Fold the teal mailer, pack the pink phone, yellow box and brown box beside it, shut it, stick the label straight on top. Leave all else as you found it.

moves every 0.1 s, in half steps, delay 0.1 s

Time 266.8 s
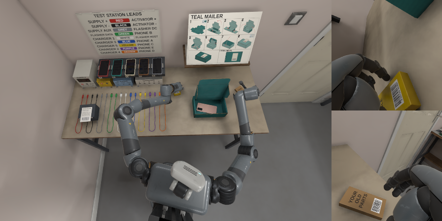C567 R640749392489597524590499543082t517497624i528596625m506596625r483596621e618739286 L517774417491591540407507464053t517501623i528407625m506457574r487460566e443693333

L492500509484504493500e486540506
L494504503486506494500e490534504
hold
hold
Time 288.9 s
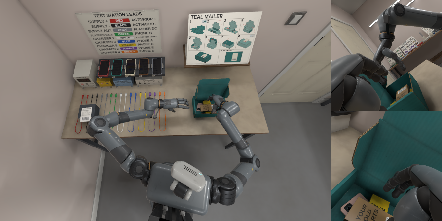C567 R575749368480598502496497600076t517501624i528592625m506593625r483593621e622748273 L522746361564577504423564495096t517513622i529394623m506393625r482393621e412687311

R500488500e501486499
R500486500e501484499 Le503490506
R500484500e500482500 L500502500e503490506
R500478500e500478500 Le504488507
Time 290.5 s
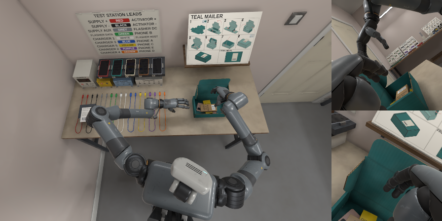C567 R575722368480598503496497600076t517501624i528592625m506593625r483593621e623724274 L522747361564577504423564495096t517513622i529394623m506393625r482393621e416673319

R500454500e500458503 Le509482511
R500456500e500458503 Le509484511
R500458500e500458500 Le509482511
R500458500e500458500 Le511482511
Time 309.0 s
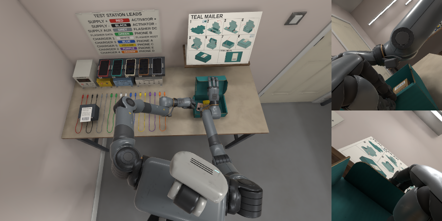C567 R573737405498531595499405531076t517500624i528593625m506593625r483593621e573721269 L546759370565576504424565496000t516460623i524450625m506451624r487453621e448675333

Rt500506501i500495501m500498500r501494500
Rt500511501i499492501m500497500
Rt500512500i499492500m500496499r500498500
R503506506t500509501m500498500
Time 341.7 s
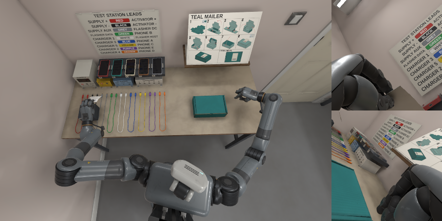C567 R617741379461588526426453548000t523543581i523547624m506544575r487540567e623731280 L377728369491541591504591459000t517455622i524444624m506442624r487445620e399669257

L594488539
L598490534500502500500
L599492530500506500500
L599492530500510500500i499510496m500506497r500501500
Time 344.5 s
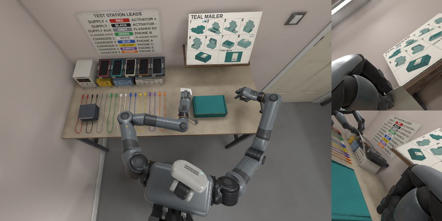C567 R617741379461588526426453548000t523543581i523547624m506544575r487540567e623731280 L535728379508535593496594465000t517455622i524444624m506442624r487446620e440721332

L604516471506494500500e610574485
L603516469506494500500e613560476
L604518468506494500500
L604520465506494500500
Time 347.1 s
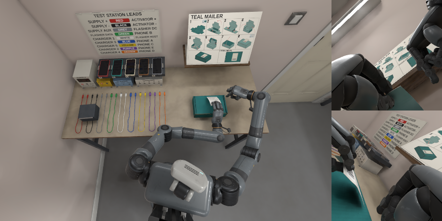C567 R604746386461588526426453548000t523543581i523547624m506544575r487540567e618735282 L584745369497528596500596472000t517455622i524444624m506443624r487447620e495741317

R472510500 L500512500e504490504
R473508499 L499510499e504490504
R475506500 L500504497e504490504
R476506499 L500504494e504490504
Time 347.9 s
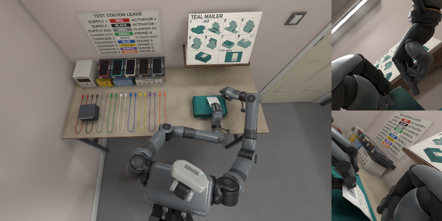C567 R593750386461588526426453548000t523543581i523547624m506544575r487540567e616741281 L584749368497528596500596472000t517455622i524444624m506443624r487447620e497738319

R479508499 L500508494
R480508500 L500510492
R480510500 L500516492
R482512499 L500522492497500500500
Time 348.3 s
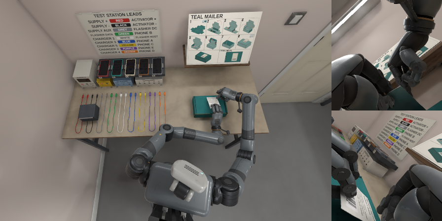C567 R589752386461588526426453549000t523543581i523547624m506544575r487540567e615743280 L585750366497528596500596472000t517455622i524444624m506443624r487447620e497739318

R482512499 L500522492
R482512499 L500518492497500500500
R483512500 L500514494497500500500
R484512499 L500512497497500500500
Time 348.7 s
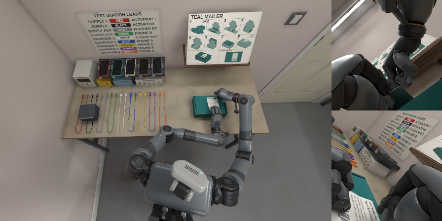C567 R585754385460588526427453549000t523543581i523547624m506544575r487540567e614745279 L585755365497530596500596470000t517455622i524444624m506443624r487447620e498741316

R490508499
hold
Lt503488495m500506497r500501500
hold
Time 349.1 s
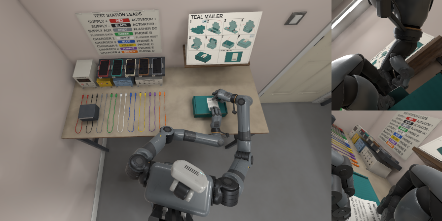C567 R583756385461588526426453549000t523543581i523547624m506544575r487540567e613746279 L585756364497531595500595469000t517455622i524444624m506443624r487446620e498742315

hold
R500508500
R500516500
R500520500
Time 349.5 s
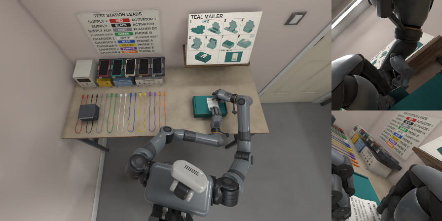C567 R583756385461588526426453549000t523543581i523547624m506544575r487540567e613746279 L585756364497531595500595469000t517455622i524444624m506443623r487447620e498742315

R501518501 Lr500502499
hold
R500504500
Ri500502501
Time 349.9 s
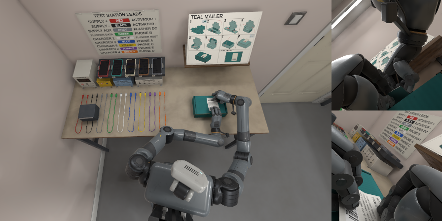C567 R583760385460588526427453549000t523543581i523547624m506544575r487540567e612747278 L585756364497531595500595469000t517455622i524444624m506443623r487447620e498742315

L500502500
hold
R499504501i500500499
R499508501
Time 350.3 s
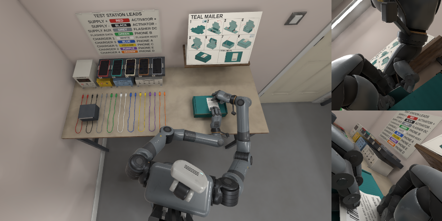C567 R583760385460588526427453549000t523543581i524548624m506544575r487540567e612747278 L585756364497531595500595469000t517455622i524444624m506443623r487447620e498742315

hold
Ri500501501
Ri500501500
hold
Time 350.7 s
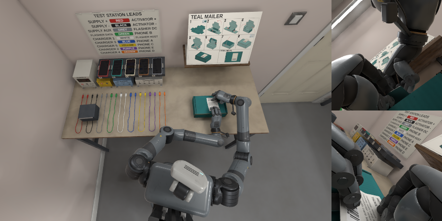C567 R583760385460588526427453549000t523543581i523547624m506544575r487540567e612748278 L584756364497531595500595469000t517455622i524444624m506443623r487447620e498742315

Lt501491497i499508497m500504499
Ri500503501 L500500500t500497499i500503499m500501499r500501500
L500498500t500501500i500499500m500499500r500499500
Ri500498500 Lt500501500i500499500m500498500r500498500
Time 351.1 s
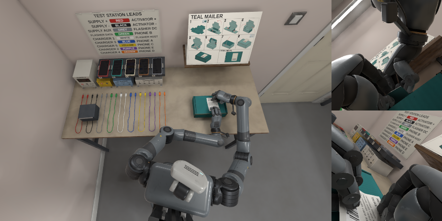C567 R583760385460588526427452549000t523544581i524549624m506544575r487540567e612748278 L585756364497531595500595469000t517456622i524444624m506443624r487448620e498742315

Ri500497499 L501496501t500502500i500498500m500498500r500497500
L500496500t500503500i500498500m500497500r500497500
Ri500499500 L500496500t500509500i501494500m500494500r499492500
Lt500518500i501489500m500489501r499487501
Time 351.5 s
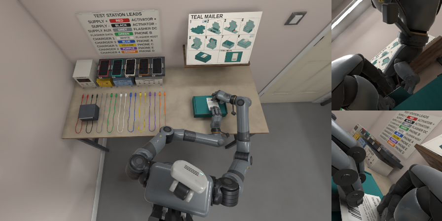C567 R583760385460588526427452549000t523544581i524548624m506544575r487540567e612748278 L585756364497531595500595469001t517459623i525441624m506440623r487445620e498742315

Ri500499500 L500500500t500522500m500490501r499487501
Ri500497499 Lt500522500m500495500
Lt499522501m500499500
Lt498523501
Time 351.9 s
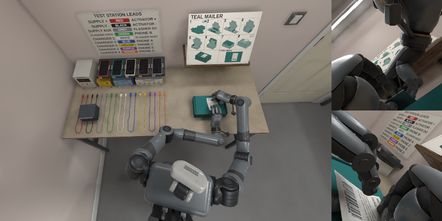C567 R582760385460588526427453549000t523544581i524547624m506544575r487540567e612747278 L584754365497531595501595469020t518467621i526431624m506430624r485431621e497741316

Lt498524501
L503514486t498525501
L501514467t498526502e503502497
L497512452t497526501e499502499
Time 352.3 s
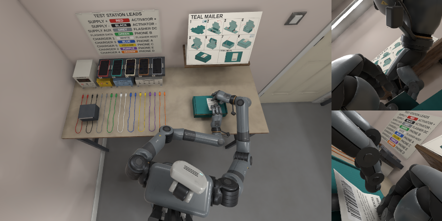C567 R582760385460588526427453548000t523544581i523546624m506544575r487540567e612748278 L584752364497531595501595469024t518471621i526430624m506430624r485430621e497741316

L490508445t497526501
Ri500499500 L464508451499502501500t497526500e462526505
L435510467497502503500t497524500e426550504
L428514491490506504500t497519500e408554502
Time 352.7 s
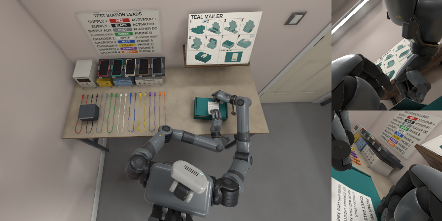C567 R583760385460588526427452549000t523543581i523547624m506544575r487540567e612747278 L581752354498531595501595469033t518480623i526430624m506430624r485430621e494743317

L439520508480512503500t495517500e408546499
L456518516475518503500t497501500e415528504
R500508503 L469514514472522503500t501485500
R501508501i500499500 L476514513469522503500t502482500
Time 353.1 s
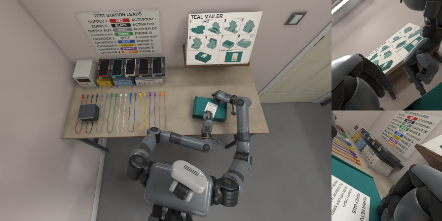C567 R582760385460588526427453549000t523543581i523547624m506544575r487540567e612748278 L569755353506543590496590457049t514496623i526430624m506430624r485430621e475752318

L479514510472520503500t502486500
L486516509479514502500
R500510503 L493518504489508500500
L499530501t500498500
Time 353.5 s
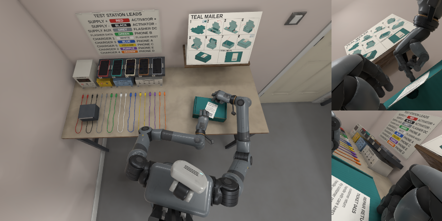C567 R582760385460588526427452549000t523544581i523547624m506544575r487540567e612748278 L564758355517560578487580441031t517478623i526430624m506430624r485430621e463752319

L500540503
L500532503
L500516503499500501500
Lt500498500i500502500m500501500r500502500
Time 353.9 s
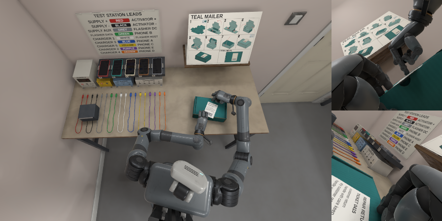C567 R582760385460588526427452549000t523544581i523547624m506544575r487540567e612747278 L564763354519561577486580441032t517476624i526427625m506428625r485430621e461754318

Lt501494499i500505499m500503499r500504500
hold
L500500503t500497499r500502500
L500484500t500501500i500503500m500501500r500499500
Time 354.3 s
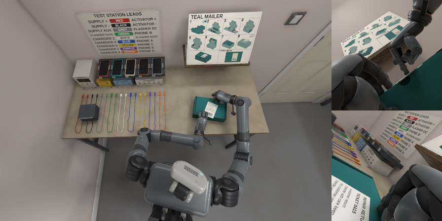C567 R582760385460588526427452549000t523544581i523547624m506544575r487540567e612748278 L564763354519561577486580441030t517473623i526427624m506428624r485431621e461754318

L504478496500502500500t500505500i500501500r500496500e502488510
L508482489504506499500t500506501m500498501
L521490484511512497500
L534494483518518496500m500499500
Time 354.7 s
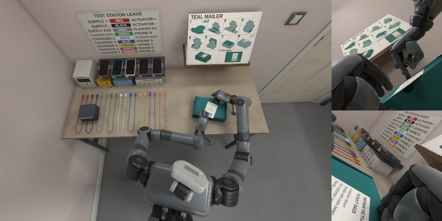C567 R582760385460588526427452549000t523544581i523547624m506544575r487540567e612747278 L565760353520560577485580442031t517476623i526429624m506429625r485429621e462752319

L539496485520520494500
L537498491515518493500
L537502497511514494500
L535502501510512496500
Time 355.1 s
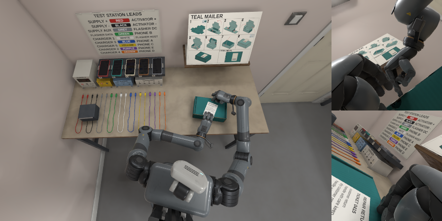C567 R582760385460588526427452549000t523544581i523547624m506544575r487540567e612747278 L573758350533549581481587455034t517479624i526428624m506428625r485428621e463751320

L525502503507508496500
hold
hold
hold
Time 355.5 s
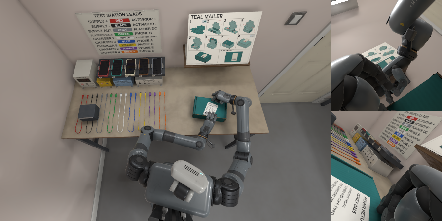C567 R582760385460588526427452549000t523544581i523547624m506544575r487540567e612747278 L578758350538544581481590461034t517479624i526428624m506428625r485428621e466751320

hold
hold
L500502506
hold
Ri500499499
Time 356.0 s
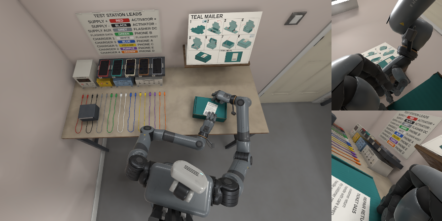C567 R582760385460588526427452549000t523544581i523547624m506544575r487540567e612747278 L578758350538544581481590460034t517479624i526428624m506428625r485428621e466751320

hold
hold
Ri500502501 L501496504
Ri500503501 L501490507
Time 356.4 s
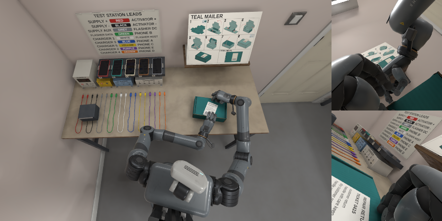C567 R582760385460588526427452549000t523544581i524548624m506544575r487540567e612747278 L578758350538544581481590460034t517479624i526428624m506428625r485428621e466751320

Ri500496498 L501486507
R500510503i500498499 L501484504
Ri500499500 L500484503
Ri500498499 L499486504
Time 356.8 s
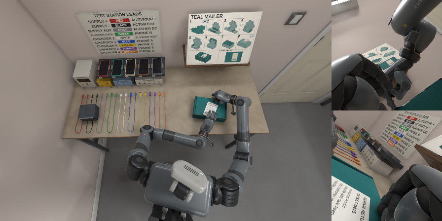C567 R582760385460588526427452548000t523544581i524548624m506544575r487540567e612747278 L578755351539544581481590460034t517479624i526428624m506428625r485428621e466750320

Ri499492497 L499488507e499488510
Ri500494498 L499488510e499488510
Ri500494497 L497490514
Ri499491495 L495492517t499497499
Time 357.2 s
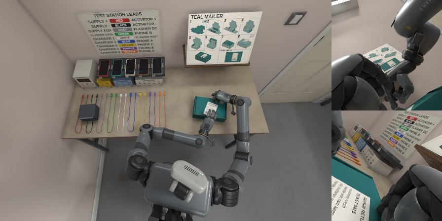C567 R582760385460588526427452549000t523544581i523547624m506544575r487540567e612747278 L578752352539544581481590460037t517482624i526428624m506428625r485428621e465748322

L493494518t499495499
Ri499494497 L493498518t499494499
Ri499494497 L497500511t500498500
Ri499490495
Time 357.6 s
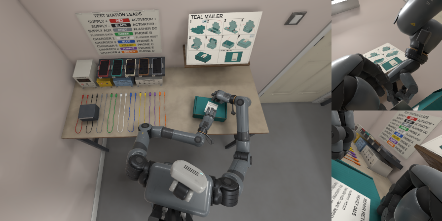C567 R582760386460588526427452548000t523544581i523545622m506544575r487540567e612747279 L576751355538544581481590460033t517478623i526428624m506428625r485428621e463747323

Ri499489495 Lt500501500
Ri499491496
Ri499490495
Ri499489494
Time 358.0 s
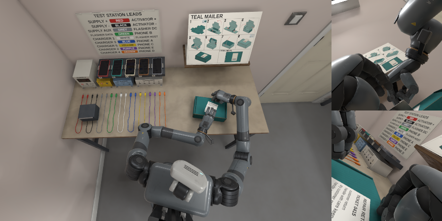C567 R582759386460588526427452548000t523544581i523544622m506544575r487540567e612747279 L576751355538544581481590460034t517478623i526428624m506428625r485428621e463747323

L503502500
L504502499
hold
hold
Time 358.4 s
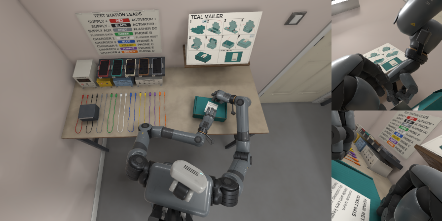C567 R582759386460588526427452548000t523544581i523543622m506544575r487540567e612747279 L576751355538544581481590460034t517478623i526428624m506428625r485428621e464747323

hold
R507496499 L501502501499500501500t500496500i500504500m500505500r501506500
R513482496 L501504501497500503500
R525478488i500498499 L501504501494500503500t500496500i500504500m500505500r501506500
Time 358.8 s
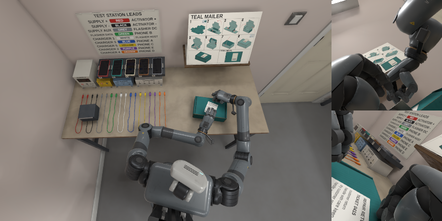C567 R583759385460588526427453549000t523543581i523537619m506544575r487540567e612747278 L577751355538545581481590460030t517477623i526430624m506430625r485431621e464747323

R538482476i501507504 L500502500492500503500t500497500i500504500m500505500r501506500
R552492458i501509505 L499504499490500504500t500497500i500504500m500505500r501506500
R559496443i501507503 L500504500490500504500t500497500i500504500m500505500r501506500
R545500426i500503501 L500504500489500506500t500497500i500504500m500505500r501506499
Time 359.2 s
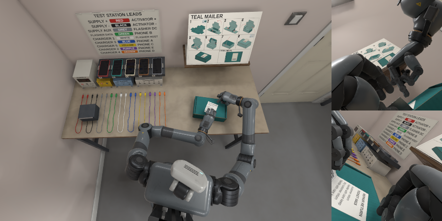C567 R592756379461588526427453549000t523543581i523545623m506544575r487540567e616747274 L577752355537550578478586454021t517473623i525435624m506436625r486439621e464747323

R520502419e526520425 L500504500489500506500t500496500i500504500m500505500r501506499
R505506424499498499500i500501501 L499504499490500504500t500496500i500504500m500505500r501506500
R498508442 L499506499490500504500t500496500i500504500m500505500
R497512463i500501500 L499506501490500504500t500496500i500505500m500505500r500503500
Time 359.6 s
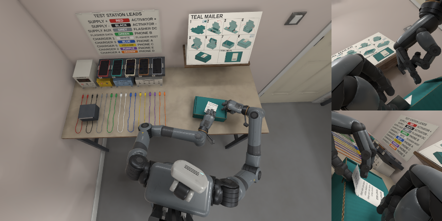C567 R597756363461588526426453549000t523543581i523547624m506544575r487540567e622751260 L577754354535558574475582448011t517468623i525440625m506443625r487446621e464747323

R498518482i500500501 L500506503490500504500t500496500i500505500m500505500
R499522493i500499500 L500506503492500506500t500496500i500505500m500504500
R499522496i500499500 L500504500492500506500t500496500i500505500
L500502500494500503500t500496500
